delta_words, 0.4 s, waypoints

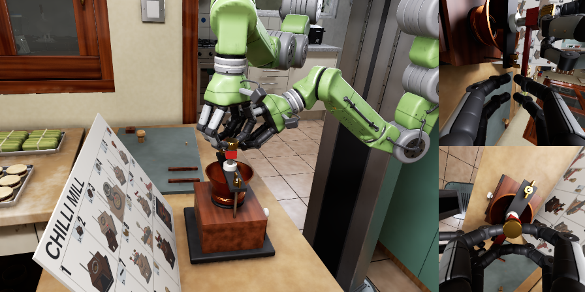R 25 269 598, 0 100 0, -75 0 -66, 20, tips 18 -17 131, 18 19 131, -18 6 130, -18 -4 130. L 47 294 699, -84 50 -21, -48 -87 -12, 4, tips 18 10 147, 18 -10 147, -18 -10 147, -18 10 147. Base. Camera 490, 2 42 91, 100 -5 0

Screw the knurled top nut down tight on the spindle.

R right 1 up 1 tipaway 0 open 6t500497500i500503500m500501500r500497500 L left 1 tipaway 0 open 3t500503501i500500500m500500500r500500500 B500500500
